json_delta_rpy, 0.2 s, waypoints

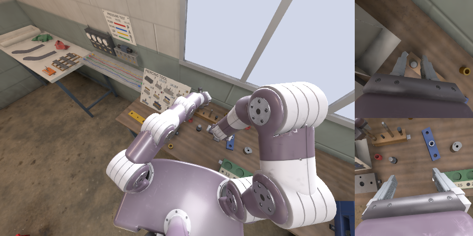R 366 -141 241, 40 -13 -91, -30 -95 0, 94. L 659 -20 110, 46 8 -89, 17 -99 -1, 38. Base. Camera 12 14 886, 53 12 -84, 21 -98 0

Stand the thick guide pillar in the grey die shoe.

{"right": {"position": {"x": -0.5, "y": 0.1, "z": 0.1}, "rotation": {"roll": -0.1, "pitch": 0.0, "yaw": 0.0}}, "left": {"position": {"x": 2.0, "y": 0.7, "z": -10.2}, "rotation": {"roll": -0.1, "pitch": -0.3, "yaw": -0.1}}}
